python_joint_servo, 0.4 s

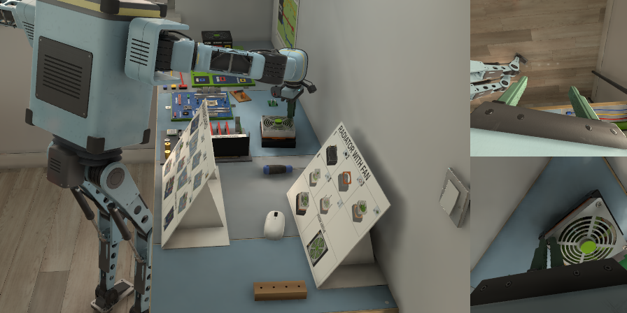R joints 90 49 -93 68 -94 72 -78, 552 -414 76, 2 0 -100, -99 -13 -2, 8. L joints 119 104 -94 142 -86 98 -28, 239 420 263, 0 1 -100, 91 41 1, 82. Torso joints 481. Base. Camera -1086 -1296 1021, 70 49 -53, 58 -81 2
right.servo_j([1.579, 0.858, -1.621, 1.182, -1.647, 1.254, -1.356])
right.gripper.move(0.008)
left.servo_j([2.075, 1.816, -1.647, 2.480, -1.504, 1.708, -0.482])
left.gripper.move(0.082)
torso.move(0.481)
base.move(0.000, 0.000, 0.000)

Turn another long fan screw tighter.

right.servo_j([1.581, 0.861, -1.620, 1.190, -1.650, 1.255, -1.351])
right.gripper.move(0.000)
left.servo_j([2.078, 1.817, -1.644, 2.480, -1.502, 1.710, -0.483])
